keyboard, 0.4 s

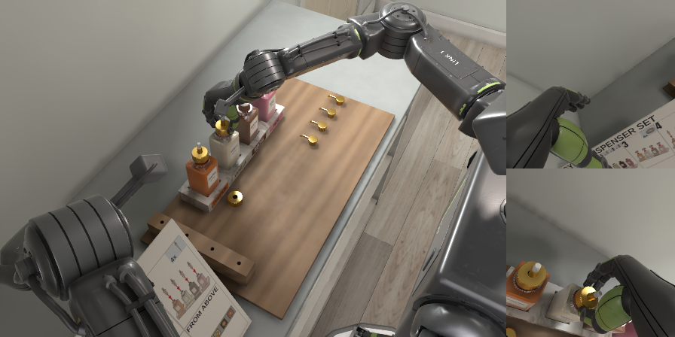R -73 762 735, 0 100 -1, -77 0 64, 27, tips 15 26 124, 23 68 125, 5 69 125, -10 43 56, -22 42 51. L -216 509 243, 0 100 0, 86 0 -51, 96, tips 15 12 123, 21 -106 124, 4 -106 125, -13 -107 122, -28 -104 102. Base. Camera 920, -1 78 63, 100 1 0

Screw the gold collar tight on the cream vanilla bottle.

R> a1 e14 x15
